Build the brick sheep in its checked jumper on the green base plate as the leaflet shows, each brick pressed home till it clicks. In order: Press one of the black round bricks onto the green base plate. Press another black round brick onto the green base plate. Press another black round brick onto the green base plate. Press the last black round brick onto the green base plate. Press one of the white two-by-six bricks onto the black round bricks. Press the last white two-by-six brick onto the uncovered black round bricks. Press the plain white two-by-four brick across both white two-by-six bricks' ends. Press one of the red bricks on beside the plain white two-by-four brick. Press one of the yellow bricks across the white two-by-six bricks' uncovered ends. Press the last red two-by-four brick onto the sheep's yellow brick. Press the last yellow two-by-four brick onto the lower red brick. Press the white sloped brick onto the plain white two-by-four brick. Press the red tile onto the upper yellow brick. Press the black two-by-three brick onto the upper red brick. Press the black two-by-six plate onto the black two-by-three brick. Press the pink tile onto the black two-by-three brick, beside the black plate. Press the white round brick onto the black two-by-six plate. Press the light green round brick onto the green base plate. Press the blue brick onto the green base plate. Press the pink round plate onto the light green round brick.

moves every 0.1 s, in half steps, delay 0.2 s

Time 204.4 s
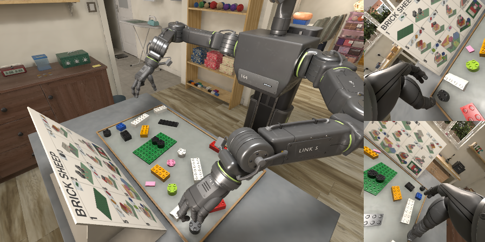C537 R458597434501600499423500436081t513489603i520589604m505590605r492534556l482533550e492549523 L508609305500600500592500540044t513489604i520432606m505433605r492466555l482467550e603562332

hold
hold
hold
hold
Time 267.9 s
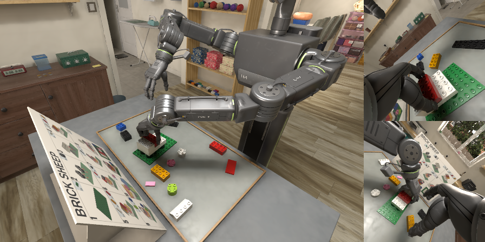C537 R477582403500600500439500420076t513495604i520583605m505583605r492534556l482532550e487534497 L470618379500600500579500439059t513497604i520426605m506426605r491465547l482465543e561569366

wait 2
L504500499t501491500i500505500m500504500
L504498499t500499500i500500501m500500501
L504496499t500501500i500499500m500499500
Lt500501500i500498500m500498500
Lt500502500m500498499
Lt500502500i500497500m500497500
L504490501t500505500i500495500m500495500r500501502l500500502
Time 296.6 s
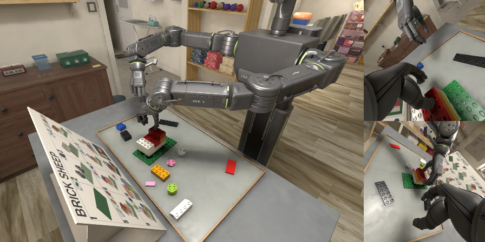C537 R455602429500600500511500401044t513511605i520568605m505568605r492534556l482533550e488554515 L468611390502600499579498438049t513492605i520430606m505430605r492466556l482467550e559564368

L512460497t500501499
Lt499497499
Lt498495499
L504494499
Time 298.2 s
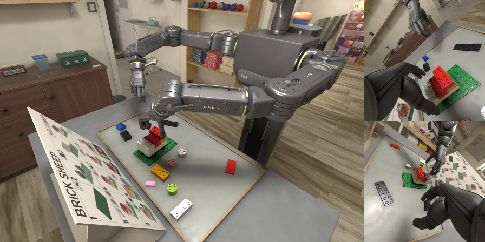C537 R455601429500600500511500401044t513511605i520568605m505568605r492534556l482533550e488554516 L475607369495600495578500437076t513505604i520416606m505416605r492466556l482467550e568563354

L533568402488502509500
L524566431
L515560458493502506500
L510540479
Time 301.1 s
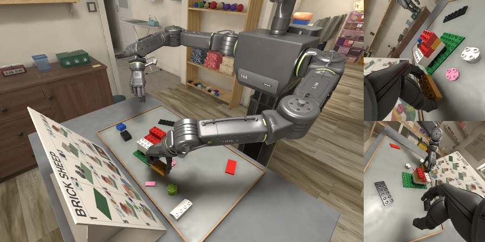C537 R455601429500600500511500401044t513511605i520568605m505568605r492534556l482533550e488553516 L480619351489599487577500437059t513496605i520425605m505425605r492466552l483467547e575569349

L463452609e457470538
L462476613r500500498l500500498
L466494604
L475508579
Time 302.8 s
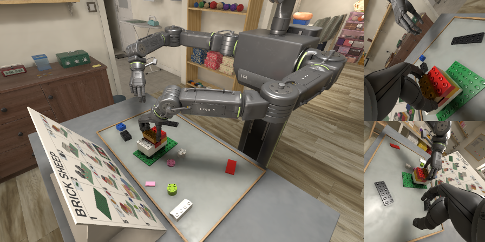C537 R455601429500600500511500401044t513511605i520568605m505568605r492534556l482533550e488554516 L471613378489599487575500434059t513496605i519425605m505425605r491465548l482466544e565565358

L504508499
hold
hold
hold
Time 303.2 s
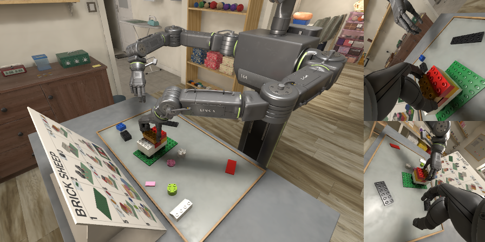C537 R455601429500600500511500401044t513511605i520568605m505568605r492534556l482533550e488554516 L471613378489599487575500434059t513496604i519425605m505425605r491465548l482466544e565565359

hold
hold
L502502498
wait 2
Lt500487500i500506500m500507499r500499499l500499499
L503500497t500495500i500502500m500502500r500499500l500499500
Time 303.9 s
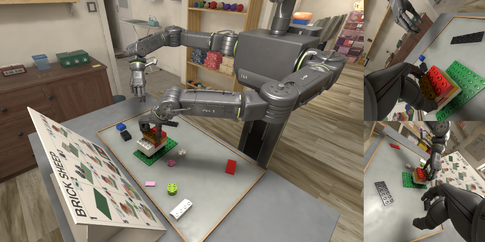C537 R455601429500600500511500401044t513511605i520568605m505568605r492534556l482533550e488554516 L470613378489599487575500434060t513497604i520425605m505425605r491465547l482465543e565566359

L503498497t500501500i500499500m500499500r500501500l500500501
Lt500501500i500499500m500499500r500501500l500501501
Lt500502500i500498500m500498500
Lt500502500i500498500m500498500
L504496501t500505500i500495500m500495500r500500501l501500501
L504490501i500496500r500500503
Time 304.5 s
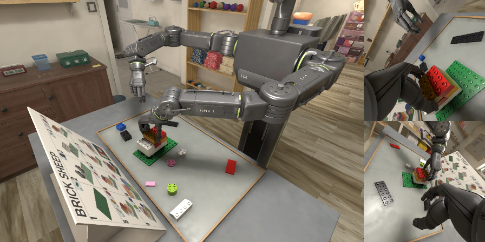C537 R455601429500600500511500401044t513511605i520568605m505568605r492534556l482533550e488554516 L470614378489599487575500434065t513500604i520422605m505422605r491466548l481466544e565565359

L504484501t499502500l501502503
L504474501502498500500r500500505l500501504
L502468502t499496500i500503500m500503500r500500506l500501505
L495466507505500497500t500491500i500509500m500509500
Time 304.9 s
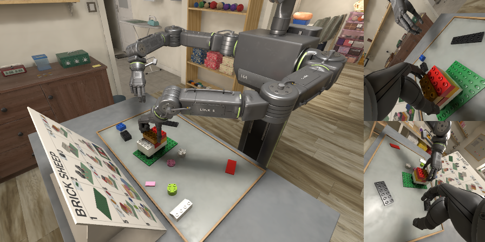C537 R455601429500600500511500401044t513511605i520568605m505568605r492534556l482533550e488554516 L471612378489599487575500434072t513503604i520419605m505419605r492466551l482467547e565565358

L489470513505500495500t500497500i500501500m500502500r500500502
L480478521507500494500t500492500i500504500m500504500r500500499l501499499
L475488526507500494500t500496500i500504500m500504500r500501500l501500500
L477500526t500495500i500505500
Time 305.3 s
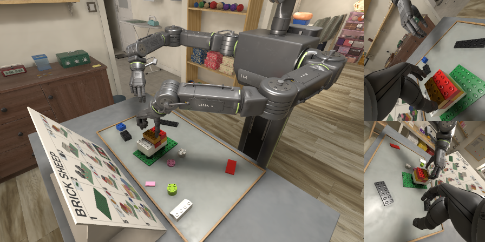C537 R455601429500600500511500401044t513511605i520568605m505568605r492534556l482533550e488554516 L469607380491599490575500434061t513497604i520423605m505424605r492466555l482467550e563563362

L482510522505500495500t500499500i500501500m500501500r500500501
L489516515t500492500i500503500m500503500r500499499l500500499
L495518507t500499500i500502500m500502500r500499500l500499500
L501522504t500495500i500503500m500503500
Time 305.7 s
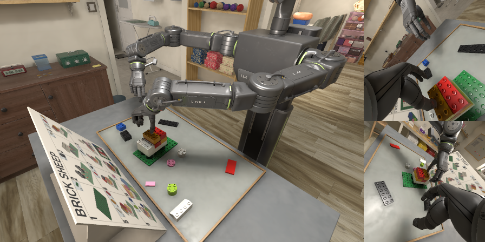C537 R455601429500600500511500401044t513511605i520568605m505568605r492534556l482533550e488554516 L465608383494600493575500434051t513491605i520428605m505428605r492466555l482468550e558563370

L503526503t500503500i501500500m500500501r500500501
L504528501
L502534502i500499500m500499500l500501500
L502538498t502503500
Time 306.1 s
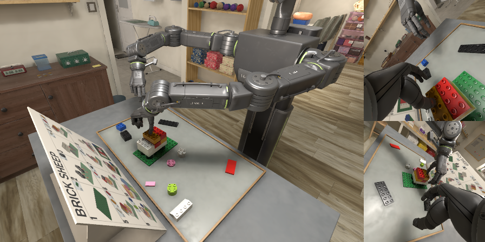C537 R456601430499600500511500401044t513511605i520568605m505568605r492534556l482533550e488554516 L465610384494600493575500434049t511490604i520430605m505429606r492466556l482467550e557564372

L499538496
Lt504502501
L503532493t505501502
L504520491t507501502
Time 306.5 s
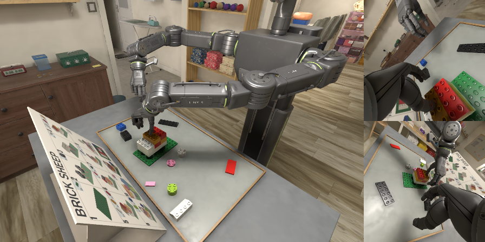C537 R456601430499600500511500401044t513511605i520568605m505568605r492534556l482533550e488554515 L465611385495600491575498434051t509492603i520429605m505429605r492466556l482468550e556564375

L506504488
L507488486t509501502
L508472488e514484470
L508464492t507504501
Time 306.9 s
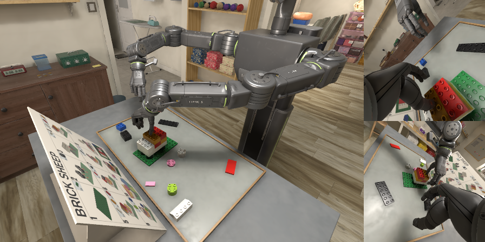C537 R455602429500600500511500401044t513511605i520568605m505568605r492534556l482533550e488554515 L465611384496600491575497434048t511489604i520429605m505429605r492466556l482468550e556564373

L509460496t503502500
L510472500t497500499
Lt495499499
hold
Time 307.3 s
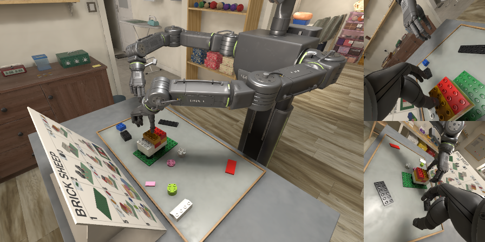C537 R455601429500600500511500401044t513511605i520568605m505568605r492534556l482533550e488554516 L465606383495600493575499434051t517493605i520429605m505429605r492466556l482468550e558561369

hold
hold
hold
hold
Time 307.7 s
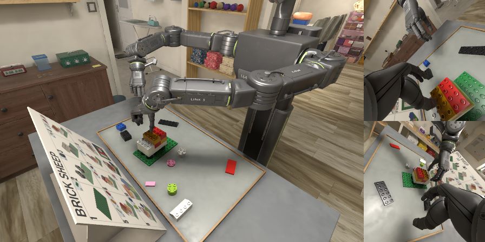C537 R455601429500600500511500401044t513511605i520568605m505568605r492534556l482533550e488554516 L465606383494600493575500434050t513492604i520429605m505429605r492466556l482468550e558561369

hold
L508486492
L512474481t500503500i500497500m500497500
L522474454t500508500i500492500m500492500
L535484427498498502500t500513500i500488500m500488500
L546504402498496502500t500510500
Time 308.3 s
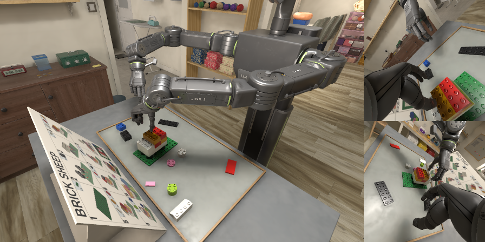C537 R455601429500600500511500401044t513511605i520568605m505568605r492534556l482533550e488554516 L466603380494600493575500434057t513495604i520426606m505426605r492466556l482468550e559560367

L550520386497494503500
L553530380497494503500
L554536377497492503500
L556536375e543516454
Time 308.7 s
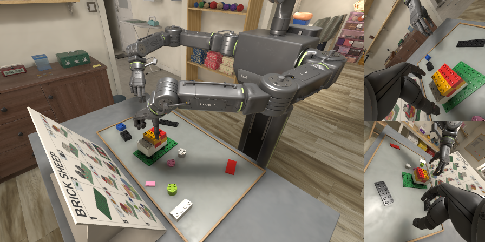C537 R455601429500600500511500401044t513511605i520568605m505568605r492534556l482533550e488554516 L472604367493599492577500436076t513505604i520417605m505417605r492466556l482468550e566562357

L556536375497494503500e540516460
L556536375497494503500
L554538377497492503500
L550540386
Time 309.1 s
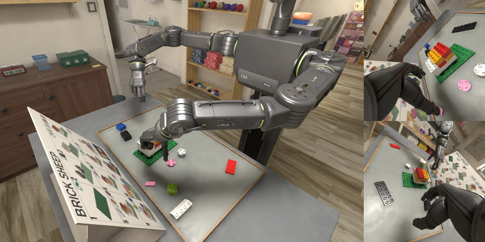C537 R455601429500600500511500401044t513511605i520568605m505568605r492534556l482533550e488554516 L480610347492599490579500438076t513505604i520417605m505417605r492466556l482468550e574565349

L545540400496494501500
L536540424
L527536447
L516526472498498500500
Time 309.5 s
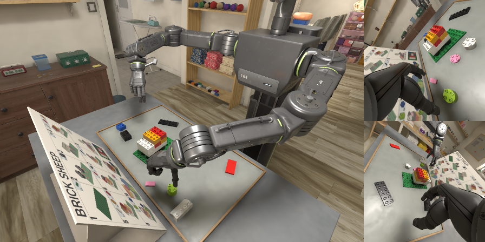C537 R455601429500600500511500401044t513511605i520568605m505568605r492534556l482533550e488553516 L487616330491599489581500441076t513505604i520417605m505417605r492466556l482468550e576568347

L510514488
hold
hold
hold
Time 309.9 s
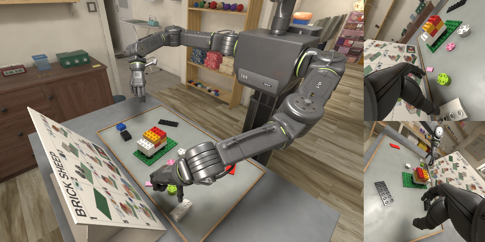C537 R455601429500600500511500401044t513511605i520568605m505568605r492534556l482533550e488553516 L489621324492599488581500442076t513505604i520417605m505417605r492466556l482468550e576569348

hold
hold
L505498503
L505498505
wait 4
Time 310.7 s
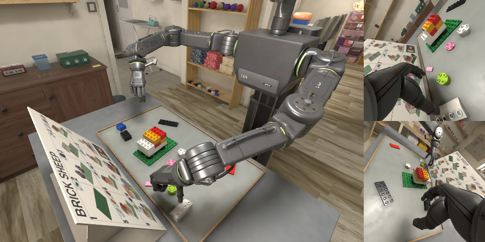C537 R455601429500600500511500401044t513511605i520568605m505568605r492534556l482533550e488553516 L489621325492599488581500442076t513505604i520417605m505417605r492466556l482468550e576570348

L506508501
L506520499
L506528499
L504530501
L502528502
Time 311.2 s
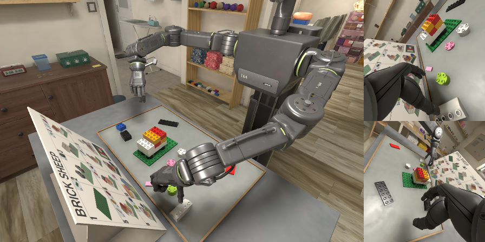C537 R455601429500600500511500401044t513511605i520568605m505568605r492534556l482533550e488553516 L489622324492599488581500442076t513505604i520417605m505417605r492466556l482468550e576571349

L505524503
L509514514
L515506529
L522500544e555508455
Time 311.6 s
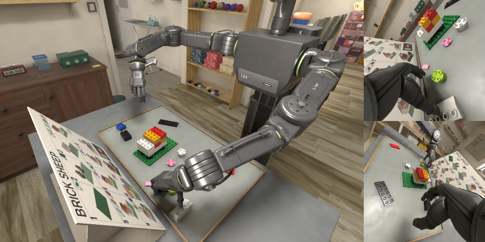C537 R455601429500600500511500401044t513511605i520568605m505568605r492534556l482533550e488553516 L489627325492599488581500442076t513505604i520417605m505417605r492466556l482468550e575573350

L526500554e560504456
L530500559
L530500561
L528500561
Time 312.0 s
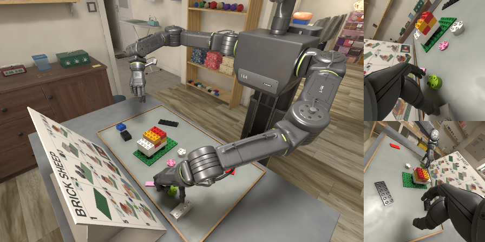C537 R455601429500600500511500401044t513511605i520568605m505568605r492534556l482533550e488554516 L492627331491599487582499442076t513505604i520417605m505417605r492466556l482468550e584573343

L528500561
L528498561
L528498561
L528498561
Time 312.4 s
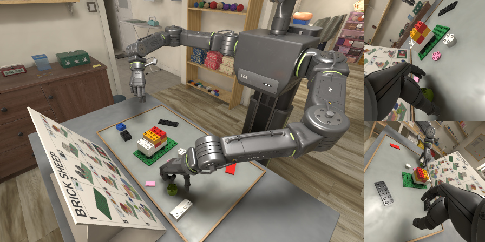C537 R455601429500600500511500401044t513511605i520568605m505568605r492534556l482533550e488554516 L495627340491599487582499442076t513505604i520417605m505417605r492466556l482468550e590573339

L526498560e520492489
L525500556e514490491
L521498549
L516494535
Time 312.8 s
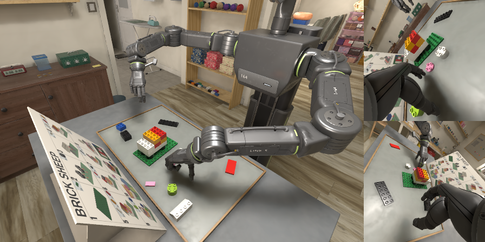C537 R455601429500600500511500401044t513511605i520568605m505568605r492534556l482533550e488554516 L499627349491599487582500442076t513505604i520417605m505417605r492466556l482468550e594572337

L511488520
L506478509
L504468501
L502462500
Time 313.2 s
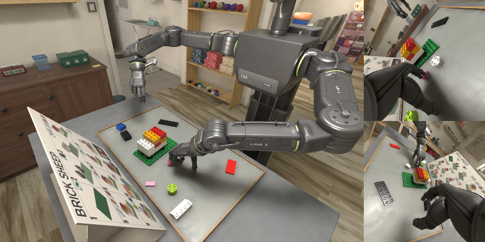C537 R455601429500600500511500401044t513511605i520568605m505568605r492534556l482533550e488554516 L501627355491599487581500442076t513505604i520417605m505417605r492466556l482468550e595571336

L502460500
L502470502
hold
hold
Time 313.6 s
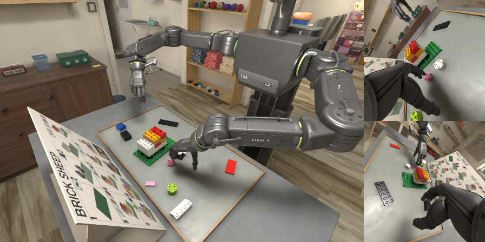C537 R455601429500600500511500401044t513511605i520568605m505568605r492534556l482533550e488554516 L501621355491599488581500442076t513505604i520417605m505417605r492466556l482468550e596568335

hold
hold
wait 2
L502500500
L502500498
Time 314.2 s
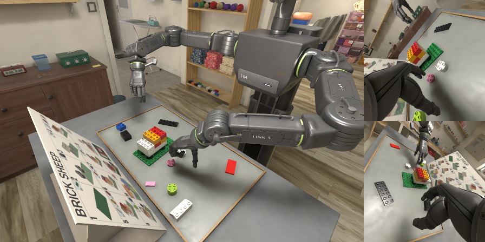C537 R455601429500600500511500401044t513511605i520568605m505568605r492534556l482533550e488554516 L501620355492599488581500442076t513505604i520417605m505417605r492466556l482468550e596568335

hold
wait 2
L497496486
L491496469
L481492445
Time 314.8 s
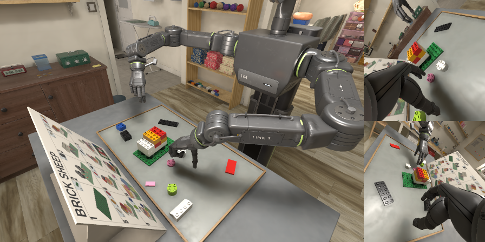C537 R455601429500600500511500401044t513511605i520568605m505568605r492534556l482533550e488554516 L501620354492599488581500442076t513505604i520417605m505417605r492466556l482468550e596568335

L473492424
L466490403
L459490392
L461492392
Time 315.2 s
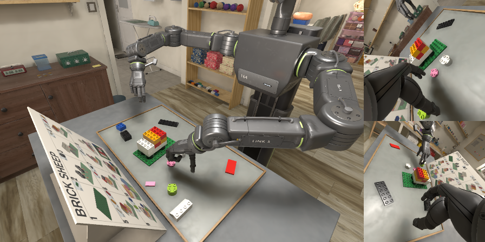C537 R455601429500600500511500401044t513511605i520568605m505568605r492534556l482533550e488554516 L498619346492599488581500442076t513505604i520417605m505417605r492466556l482468550e592569337

L466498401
L475508424
L482514447
L491514469
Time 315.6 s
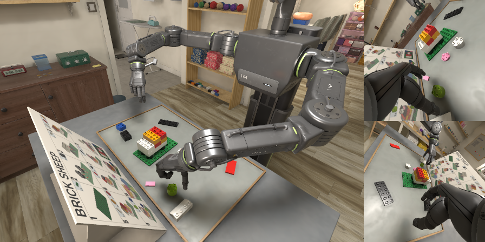C537 R455601429500600500511500401044t513511605i520568605m505568605r492534556l482533550e488554516 L491618330492599488581500442076t513505604i520417605m505417605r492466556l482468550e581569344

hold
hold
hold
hold
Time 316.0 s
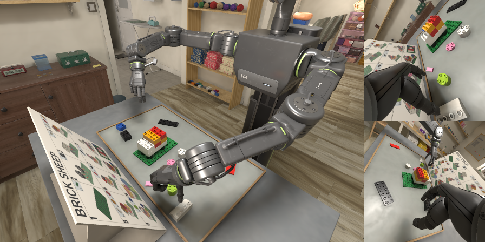C537 R455601429500600500511500401044t513511605i520568605m505568605r492534556l482533550e488554516 L489620324492599488581500442076t513505604i520417605m505417605r492466556l482468550e575569348

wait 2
L507498503500500502500
L507498505
hold
L507498503
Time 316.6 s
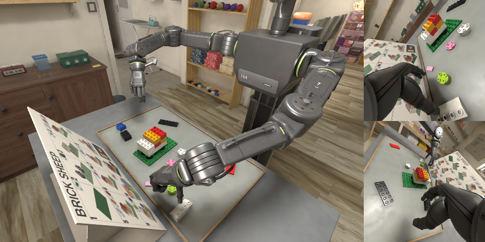C537 R455601429500600500511500401044t513511605i520568605m505568605r492534556l482533550e488554516 L489620324491599488581500442076t513505604i520417605m505417605r492466556l482468550e576570348

hold
hold
hold
L504510501
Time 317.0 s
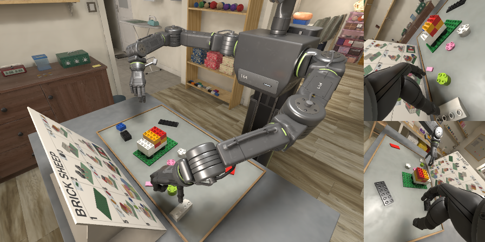C537 R455601429500600500511500401044t513511605i520568605m505568605r492534556l482533550e488554516 L489620325491599488581500442076t513505604i520417605m505417605r492466556l482468550e577570347

L504522501
L504530501
L504530501
L504528501
L505522505
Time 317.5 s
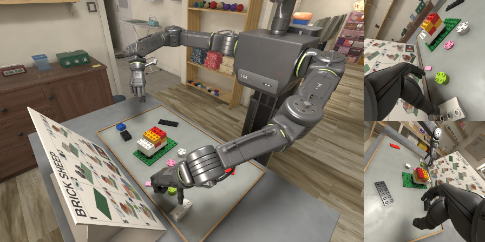C537 R455601429500600500511500401044t513511605i520568605m505568605r492534556l482533550e488554516 L489624324491599488581500442076t513505604i520417605m505417605r492466556l482468550e576572349

L509514514
L515506529e535506472
L522502544
L526502554
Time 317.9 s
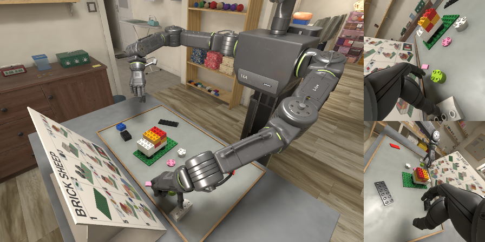C537 R455601429500600500511500401044t513511605i520568605m505568605r492534556l482533550e488554516 L489627325491599488581500442077t512505604i520417605m505417605r492466556l482468550e577573348

L530500559
L528500561
L528498561
L528500561
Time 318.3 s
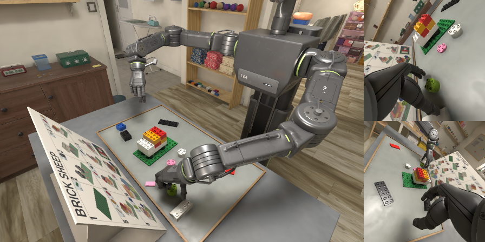C537 R455601429500600500511500401044t513511605i520568605m505568605r492534556l482533550e488554516 L493627334491599487582500442076t513505604i520417605m505417605r492466556l482468550e586574341

L528498561
L528498559e523492485
L528498561
L526498560
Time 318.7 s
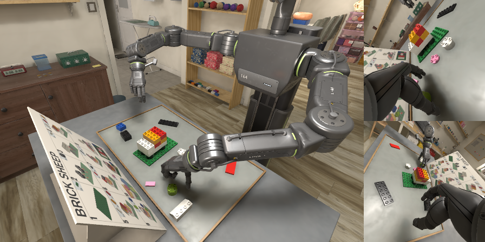C537 R455601429500600500511500401044t513511605i520568605m505568605r492534556l482533550e488554516 L496628343491599487581500442076t513505604i520417605m505417605r492466556l482468550e592573338

L525498556
L522498551
L516494535
L510488518
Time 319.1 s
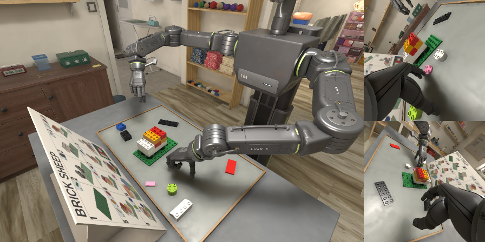C537 R455601429500600500511500401044t513511605i520568605m505568605r492534556l482533550e488554516 L500627352491599487581500442076t513505604i520417605m505417605r492466556l482468550e595572336

L506478507
L504468501
L502462502
L502460502
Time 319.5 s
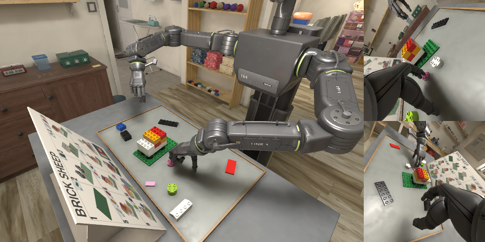C537 R455601429500600500511500401044t513511605i520568605m505568605r492534556l482533550e488554516 L501626355491599488581500442076t513505604i520417605m505417605r492466556l482468550e596571336

L502470502
hold
hold
hold
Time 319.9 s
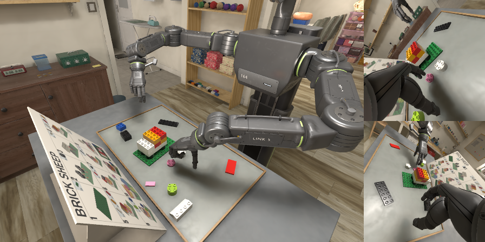C537 R455601429500600500511500401044t513511605i520568605m505568605r492534556l482533550e488554516 L501620355491599488581500442076t513505604i520417605m505417605r492466556l482468550e596569335

hold
hold
hold
L502498500
L502498498
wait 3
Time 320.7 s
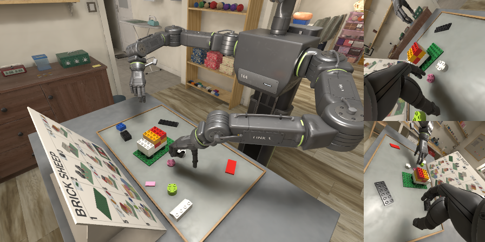C537 R455601429500600500511500401044t513511605i520568605m505568605r492534556l482533550e488554516 L501620355491599488581500442076t513505604i520417605m505417605r492466556l482468550e596568335

L497498486
L491496469
L481494445
L473492424e471502515
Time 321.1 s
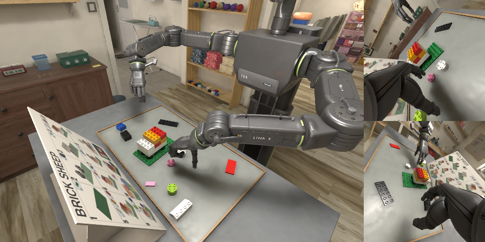C537 R455601429500600500511500401044t513511605i520568605m505568605r492534556l482533550e488554516 L500620352491599488581500442076t513505604i520417605m505417605r492466556l482468550e596569335

L466490403e458500522
L461490392e441500532
L459492392e428498543
L464496402
